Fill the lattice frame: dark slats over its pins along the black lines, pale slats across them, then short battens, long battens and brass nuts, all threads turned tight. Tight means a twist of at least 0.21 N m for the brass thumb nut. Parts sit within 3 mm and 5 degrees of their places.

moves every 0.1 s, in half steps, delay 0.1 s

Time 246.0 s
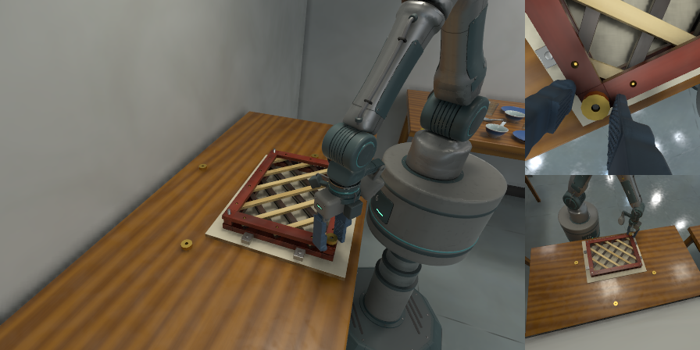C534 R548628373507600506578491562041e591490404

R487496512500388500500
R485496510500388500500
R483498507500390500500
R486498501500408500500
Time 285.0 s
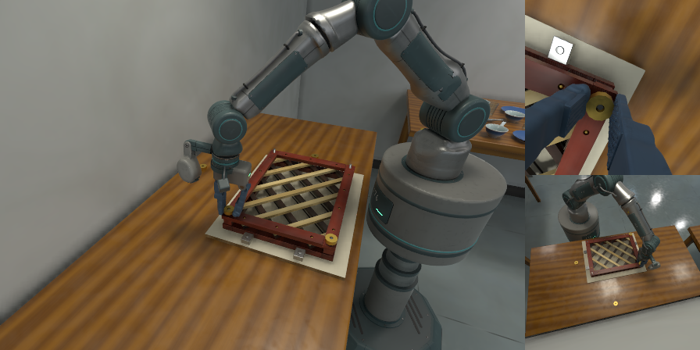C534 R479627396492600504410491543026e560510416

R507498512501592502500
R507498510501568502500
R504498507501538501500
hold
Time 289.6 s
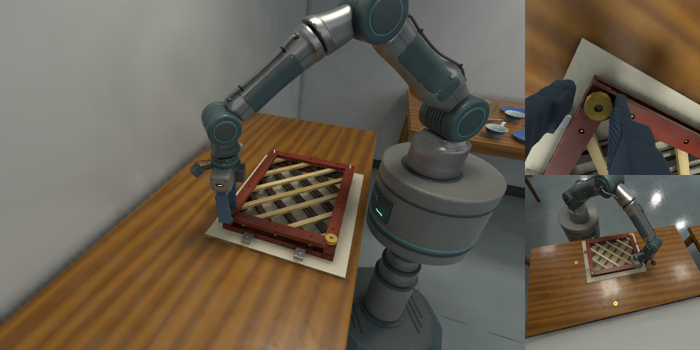C534 R483627399502600509516490598040e558512415

R504498497500522500500
R508496499500546502500
R509496496500576502500
R513496494500598500500
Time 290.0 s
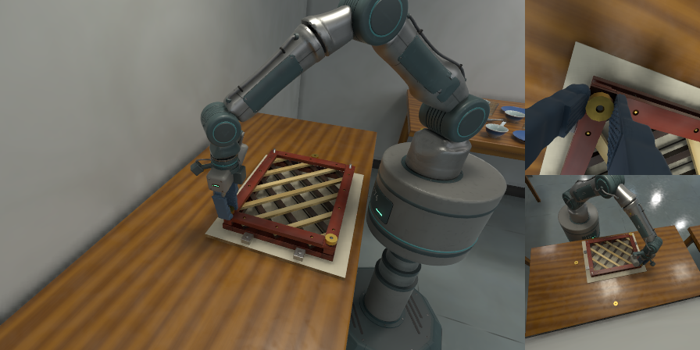C534 R483627398503600509536490593026e558513415

R511496491500610500500
R509496489500614500500
R507496487500614500500
R504496486500612500500
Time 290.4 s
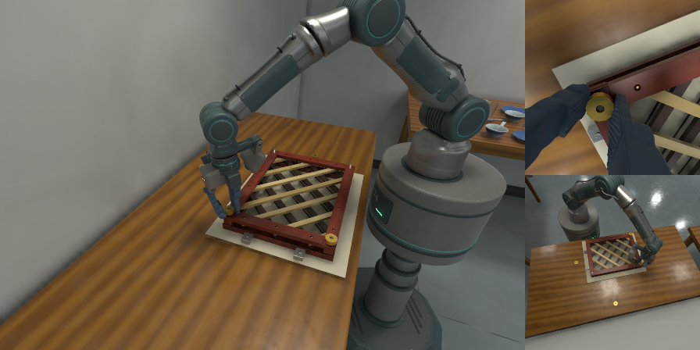C534 R485627396509600503594491533026e557513416

R501496486500612500500
R499496486500614500500
R494496486500614500500
R491496488500612500500
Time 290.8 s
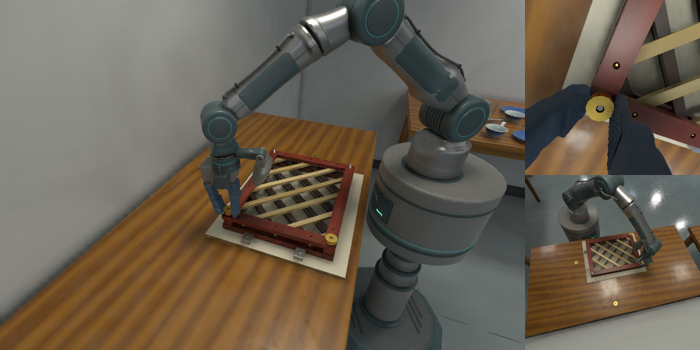C534 R485627393509600496590491457026e557513417

R489496490500612500500
R487496492500612500500
R486496495501614501500
R483496496501614503500
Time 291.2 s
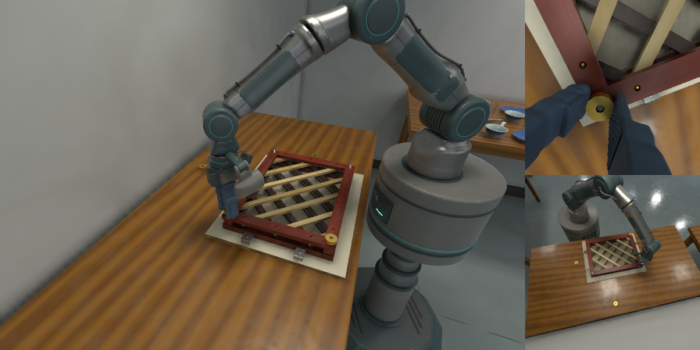C534 R483627392504600492533491406026e558512417

R483496500499612502500
R483498503500612502500
R484498506500612502500
R486498509500612502500
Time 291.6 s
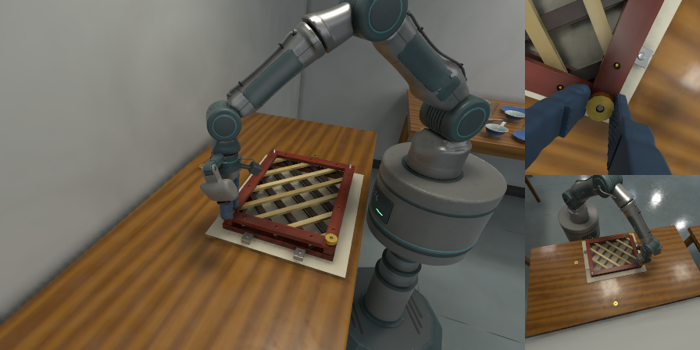C534 R481627392498600491466491406026e559511417

R488498512501612502500
R489498515501614502500
R492496517501614501500
R495496518502612501500
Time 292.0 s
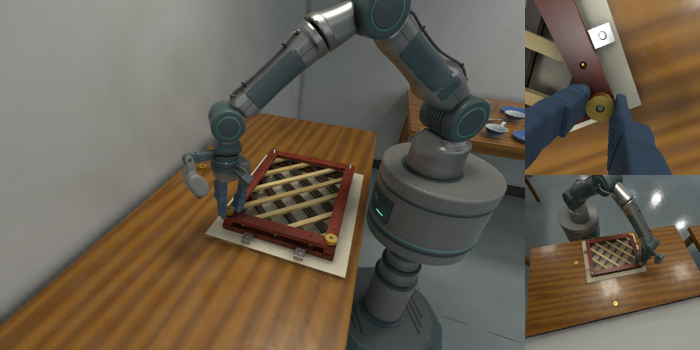C534 R479627393492600496410491458026e560510417

R498496516502612501500
R501496518502612500500
R504496518502612500500
R507496515502610502500
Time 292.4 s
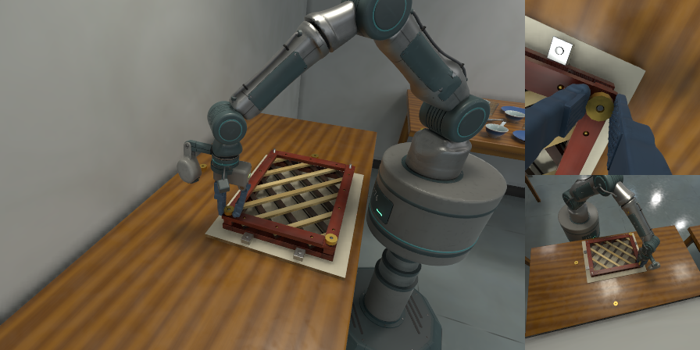C534 R479627396492600503410491542026e560510416

R507496512503592501500
R507496510503568501500
R504496507501536501500
R503496505502514501500
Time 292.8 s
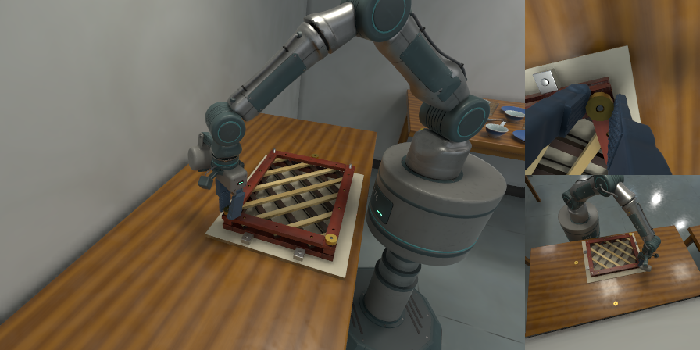C534 R480628398495600507441491580026e559511415

hold
hold
R500496507502498501515
R497496508502496501500
R494496508502478501500
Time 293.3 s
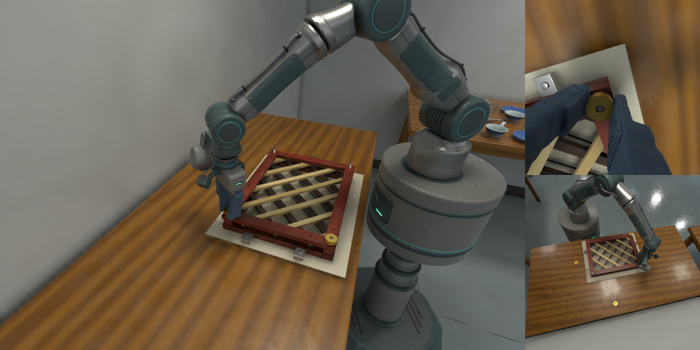C534 R480627398495600507442491581026e559511415

R490496507500454500500
R491498495500422500500
R492498489500400500500
R495498484498390501500
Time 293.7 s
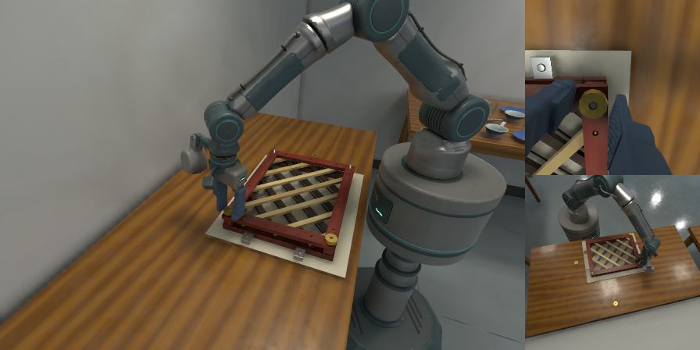C534 R478627398492600505416491553041e559511416

R497498484498388501500
R500498484498386500500
R503496482498386500500
R508496483498386500500
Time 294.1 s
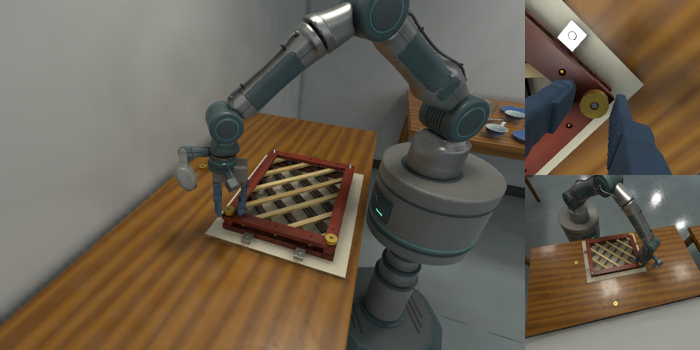C534 R477627394491600497405491469041e559511417

R512496485499388502500
R514498488499388502500
R516498491499386499500
R518498494499386498500
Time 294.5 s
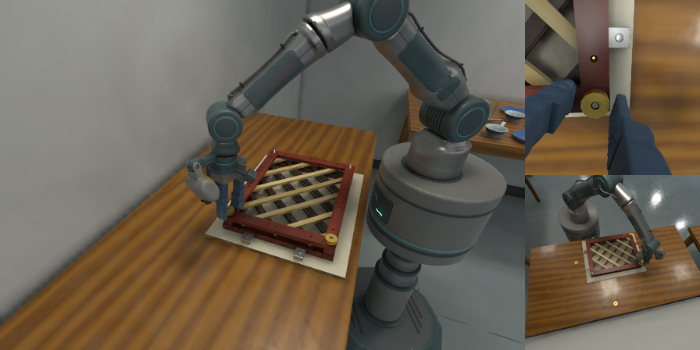C534 R479627391496600492455491411041e559511417

R521498497497386499500
R520496499498388500500
R520496503500388500500
R519498507500386500500
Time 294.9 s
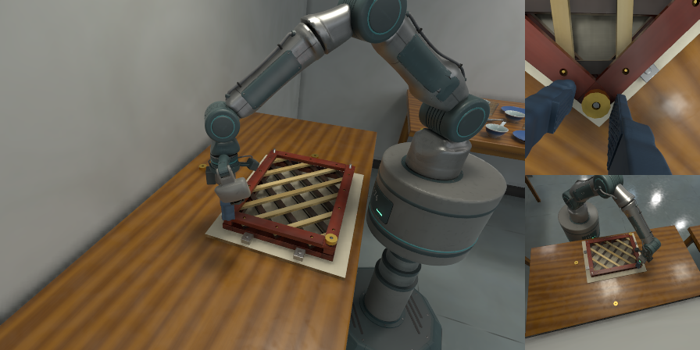C534 R482627390502600491521491403041e558512417

R519498511498386499500
R517496515498386499500
R512496516500390500500
R508496514500410500500
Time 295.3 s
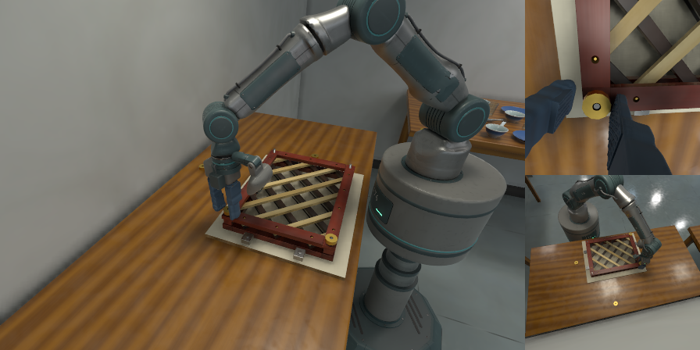C534 R485627392508600495584491446041e558512417

R503498512500434500500
R500498508500464500500
R501498504500486500500
hold
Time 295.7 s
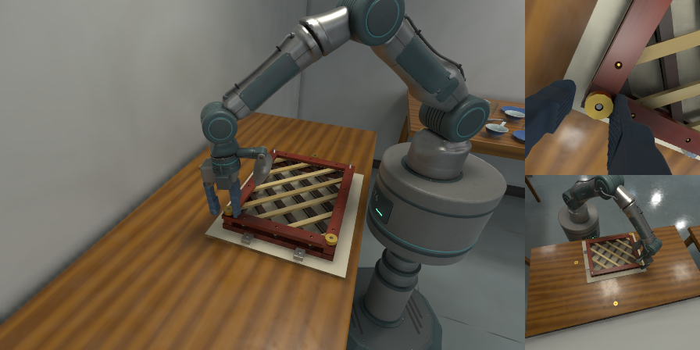C534 R486627394509600499598490484041e557513416

hold
R500498502500500500476
R498498502500504500500
R498498500500522500500
R497496496500544500500
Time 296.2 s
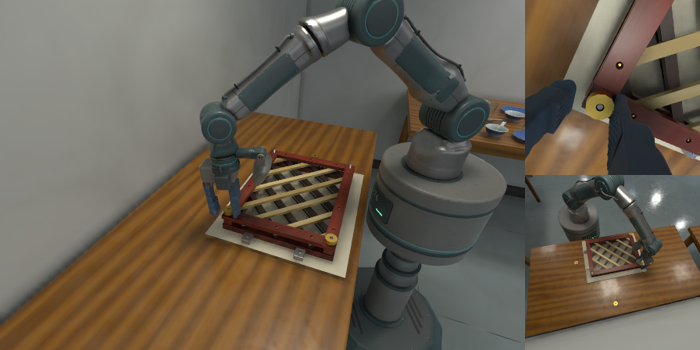C534 R485627394510600498597490479027e557514416

R495496493500574502500
R493496491501596502500
R490496493501608502500
R488496493500610500500
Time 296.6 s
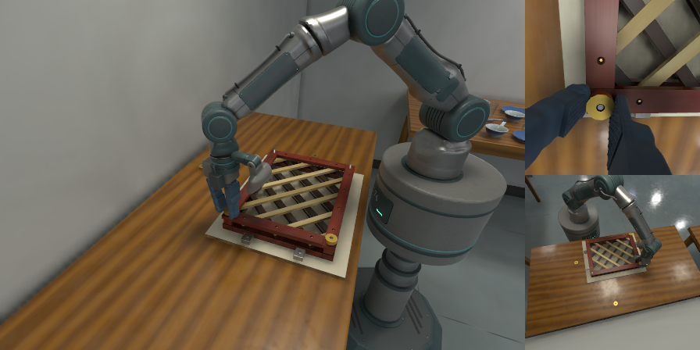C534 R484628392507600494575491434026e557513417

R487496496500610500500
R487498498500610500500
R487498501500610500500
R487498503500608502500
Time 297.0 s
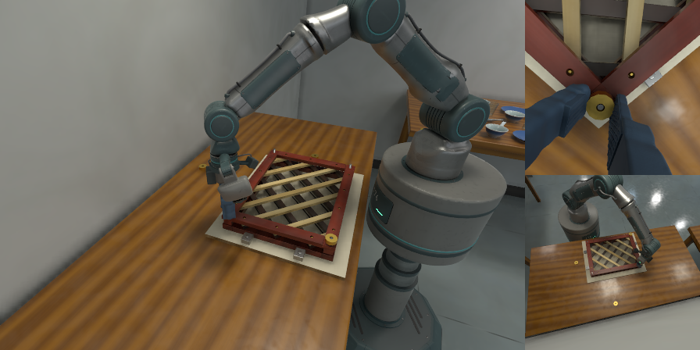C534 R482628391501600491499491400026e558512417

R488496506502608502500
R487496508502610502500
R489496511500610500500
R491496512500610500500
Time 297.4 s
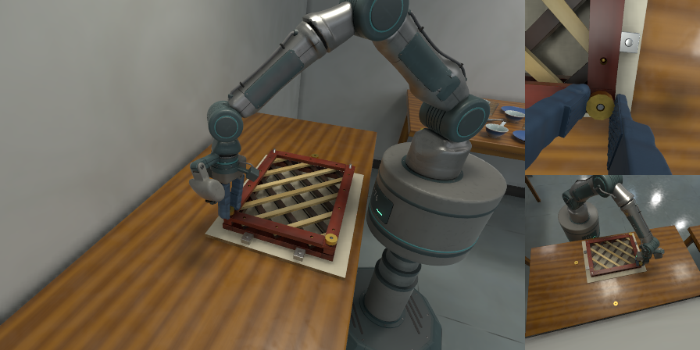C534 R479628393494600493431491428026e559511417

R494496514501610501500
R496498515502610501500
R498498514502610501500
R500498515501610502500
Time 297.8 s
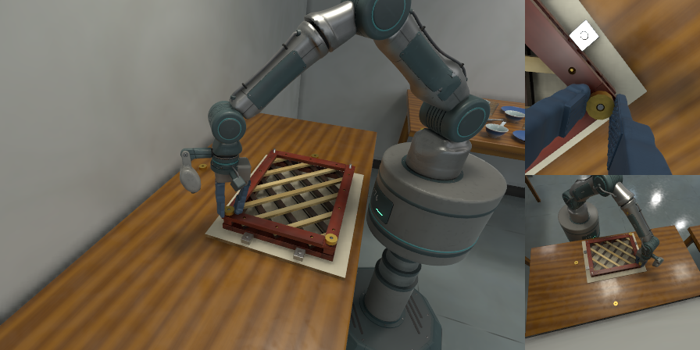C534 R478628395491600500400491496026e560510416

R503498514502610502500
R506498513500606502500
R506498511501590502500
R506498508501568502500
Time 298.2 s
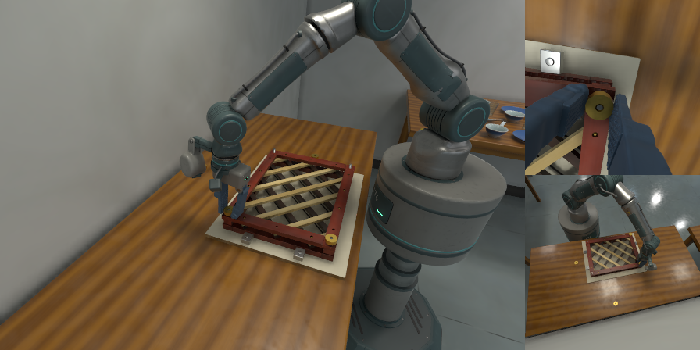C534 R479628397493600505421491561028e560511416

R505498506501540502500
hold
R503498503
hold
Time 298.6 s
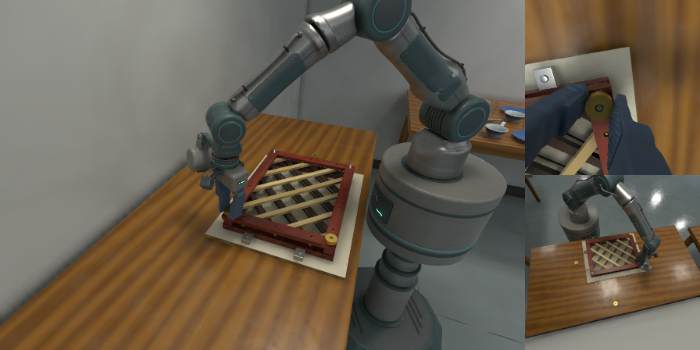C534 R479628398493600507433491573028e560511415

hold
R499498504500500500510
R499498507500500500509
hold
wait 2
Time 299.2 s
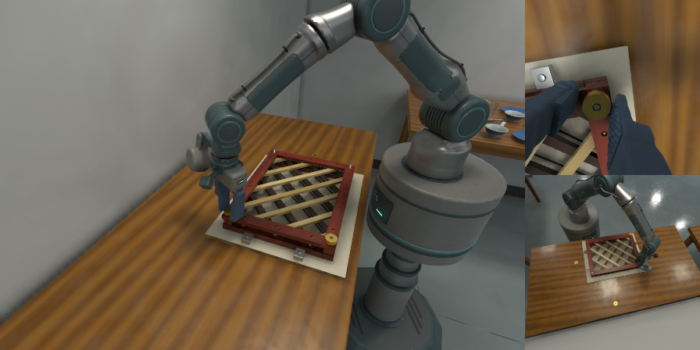C534 R479628398494600507433491573038e559511416

hold
R501498501
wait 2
R501490501
R501484501
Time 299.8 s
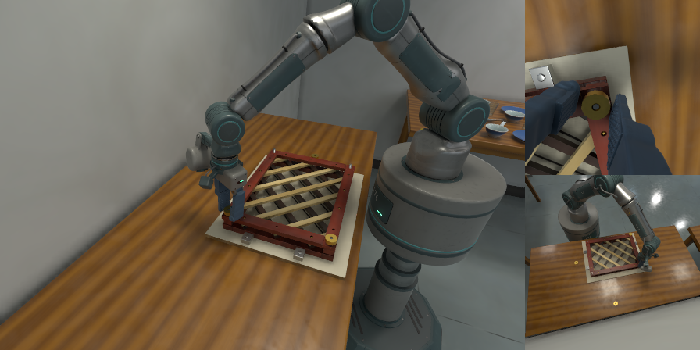C534 R479627398494600507433491573037e559511416

R501470501
R501464504500498500500
R499466510500488500500
R496480518500476500500
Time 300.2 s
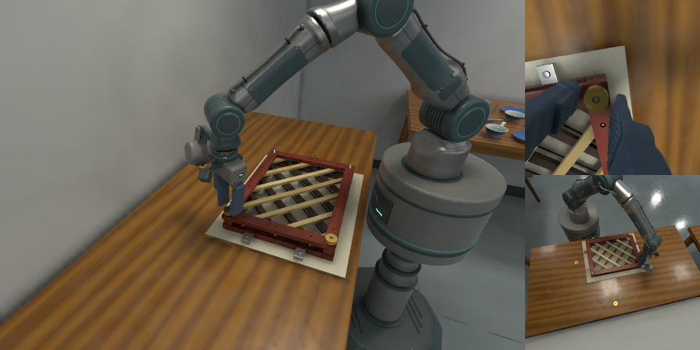C534 R479622399493600507430490571037e561508417

R491492531500458500500
R486496542500442500500
R484498549500432500500
R484496551498430501500
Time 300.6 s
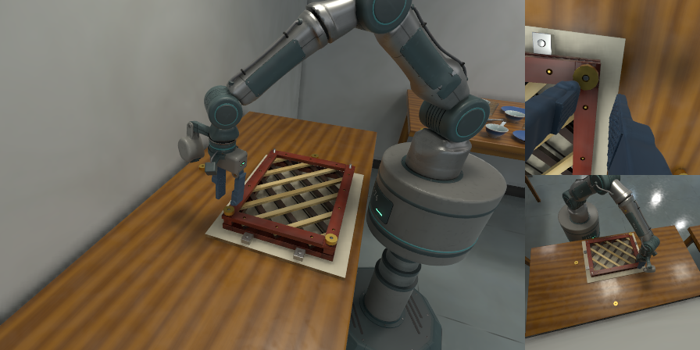C534 R476621406492600504410491542037e561508421

R485496552498428501500
R485496550498428501500
R484498551500428500500
R484498551500430500500
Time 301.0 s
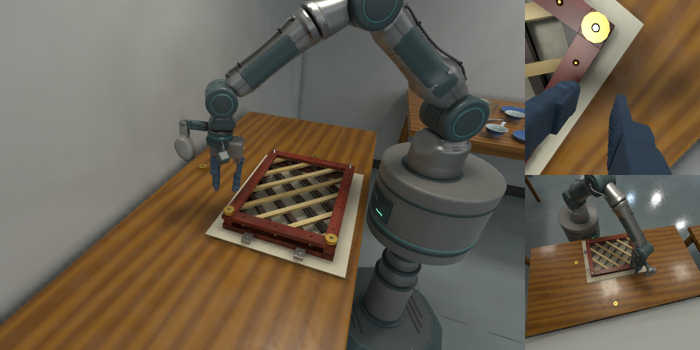C534 R472621416491600499401491493037e559508428

R485498551500428500500
R487498550500428500500
R487496550500428500500
R486496551500428500500
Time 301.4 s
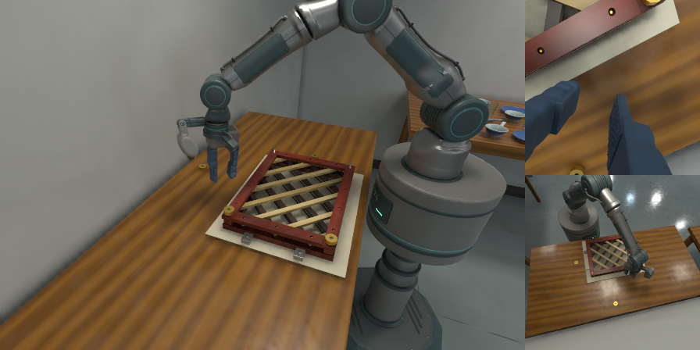C534 R469621426493600495416491447037e557510434

R486496550499428502500
R485498551499430502500
R486498550500430500500
R485498552500428500500
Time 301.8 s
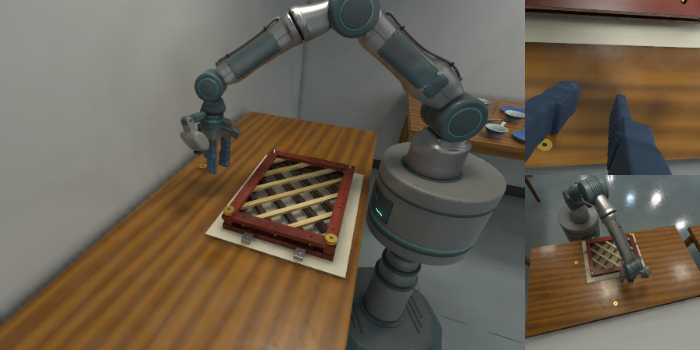C534 R466621437496600492451491413037e554514440

R486498550500428500500
R486496552501428502500
R485498551500428502500
R486498552500428500500
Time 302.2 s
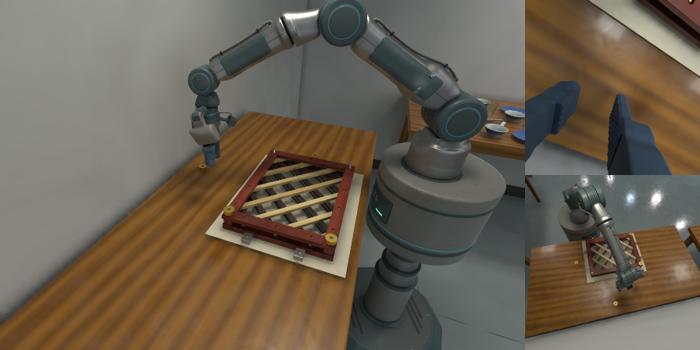C534 R462620447500600491499491400037e550520445

R485498552500428500500
R486498553500430500500
R486498550499430502500
R486500550502428501500
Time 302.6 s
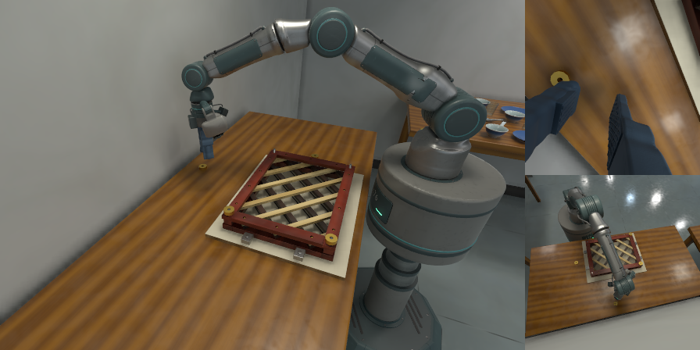C534 R460621457504600491541491409037e547526449

R485512551502428501500
R486528549502432501500
R489548543499442501500
R493556532500454500500
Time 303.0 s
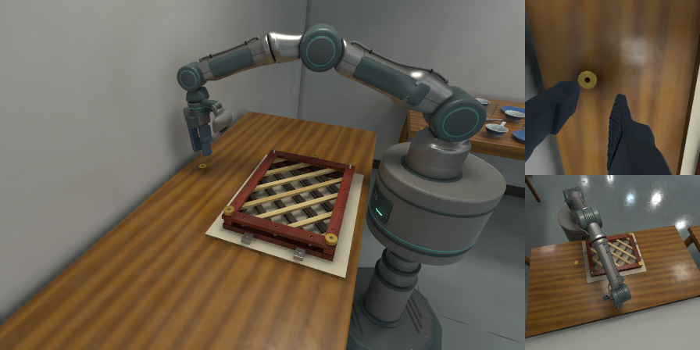C534 R456624467507600494578491439037e543536454

R496546519501472502500
R499526507501486502500
R503506501
hold
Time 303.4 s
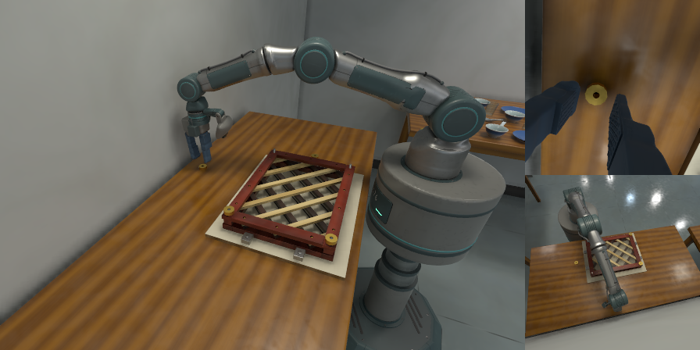C534 R455633471508600496588491454037e540544456

hold
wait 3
R505498496
R504498494
hold
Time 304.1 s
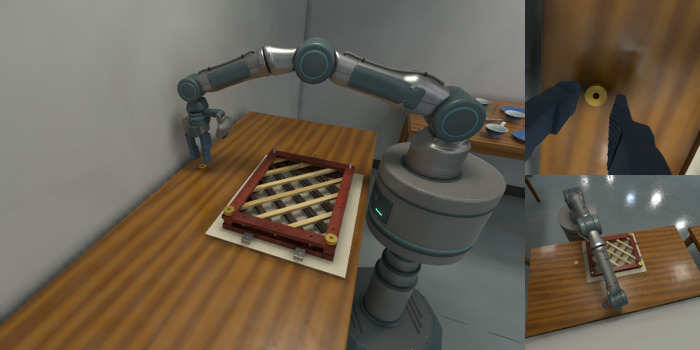C534 R455633471508600496588491454037e540544456

hold
hold
R502504499
R502514499503500501500
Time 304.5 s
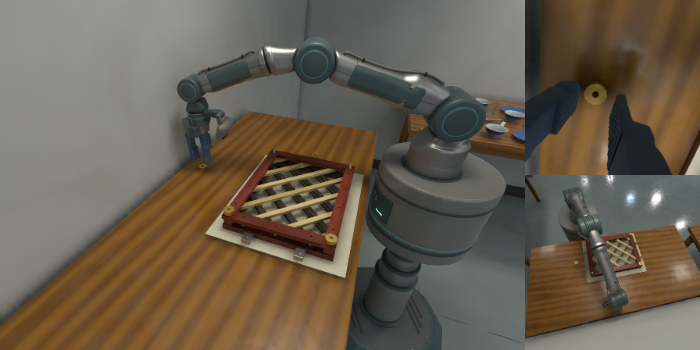C534 R455633470508600496588491454037e540544456

R502526499
R502530499
R502526499
R502518499
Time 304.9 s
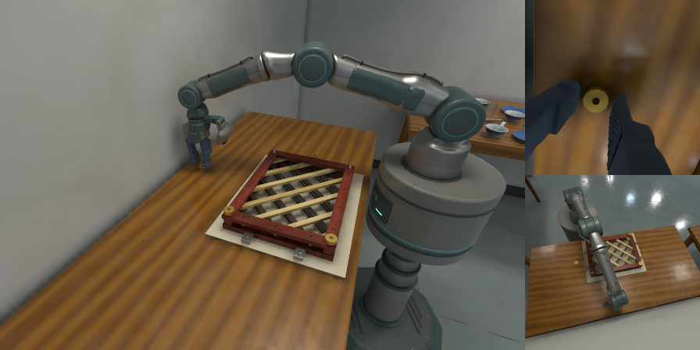C534 R455639470508600497588492454037e539547456

R504512498
R504510498
hold
hold
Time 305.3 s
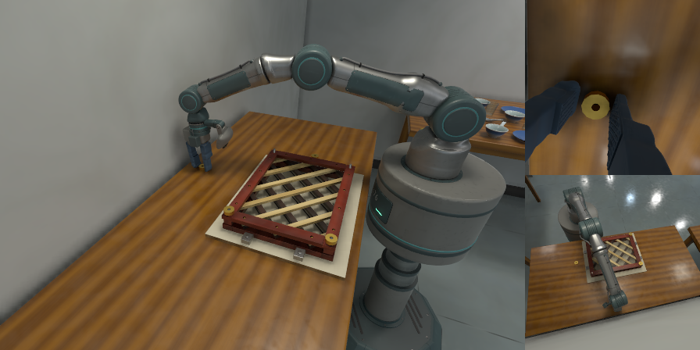C534 R455642470508600497588492454037e539549456

hold
R504496498500500500480
hold
hold
hold
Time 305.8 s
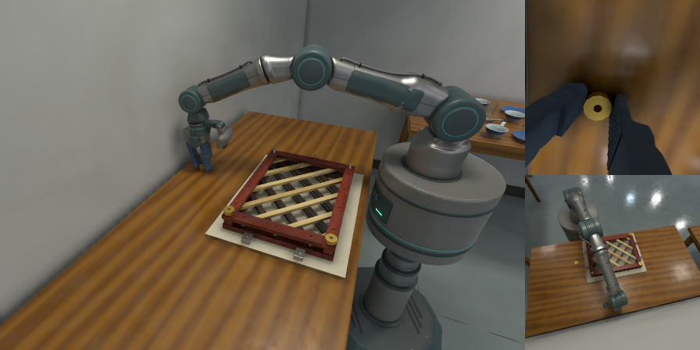C534 R455642470508600497588492454027e539549456

hold
hold
R504490498
R506480499501498502500
R521460501501488502500
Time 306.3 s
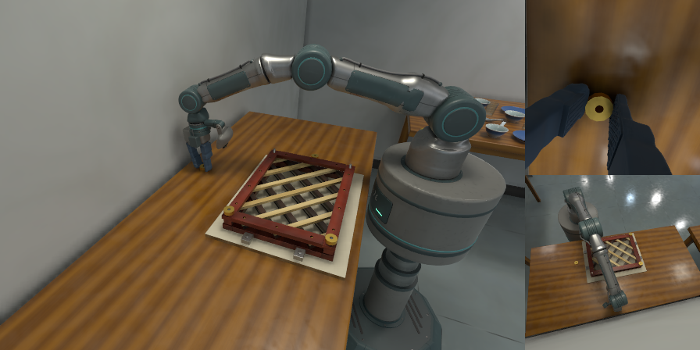C534 R455641470507600497588492454027e539547456

R538440506500474500500
R567424511499452498500
R590422516499436498500
R607430519499424498500
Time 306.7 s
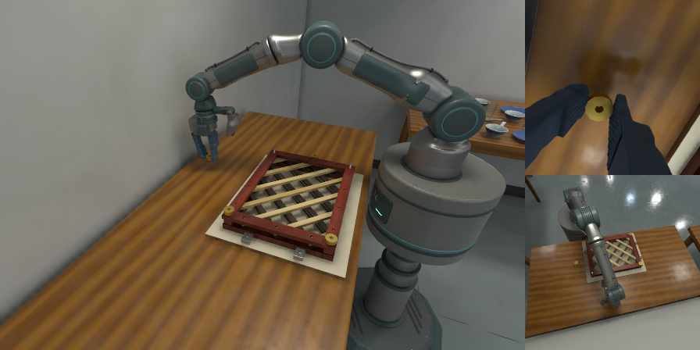C534 R464630472508600498597492476027e544534456

R611442521500420498500
R613464521500418498500
R612482522500418498500
R613494520501416496500
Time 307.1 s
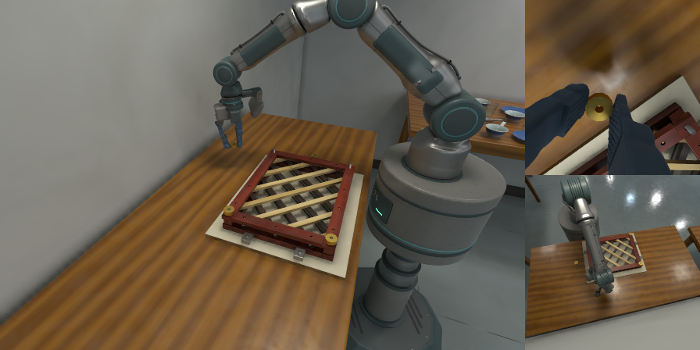C534 R488621477507600503593492537027e562506456

R610496519502418496500
R606498519501420498500
R601498517501426498500
R580500514501442499500
